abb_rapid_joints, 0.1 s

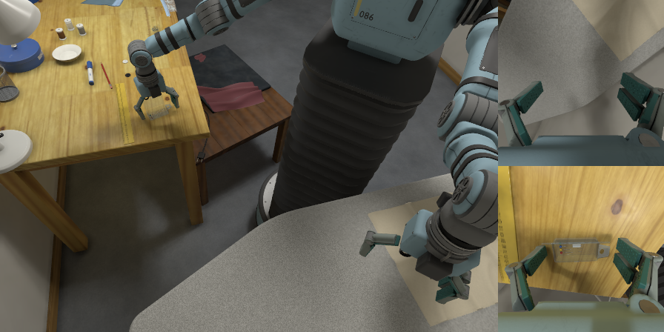R joints 21 49 32 47 -75 -103, 268 -586 19, -6 4 -100, -88 47 7, 110. L joints 70 0 45 0 -115 0, 553 212 285, 0 0 -100, 0 100 0, 120. Torso joints 400. Camera 845 43 806, -54 -25 -80, -48 87 6
T_ROB_R: MoveAbsJ [20.5,48.6,32.5,47.3,-74.6,-103.5], vmax, fine, tool0;
T_ROB_R: g_MoveTo 110.0;
T_ROB_L: MoveAbsJ [69.7,0.0,44.9,0.0,-114.6,0.1], vmax, fine, tool0;
T_ROB_L: g_MoveTo 120.0;
Set_torso [399.6];

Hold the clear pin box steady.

T_ROB_R: MoveAbsJ [20.2,48.6,33.1,47.2,-74.6,-103.0], vmax, fine, tool0;
T_ROB_L: MoveAbsJ [69.7,0.0,44.9,0.0,-114.7,0.1], vmax, fine, tool0;
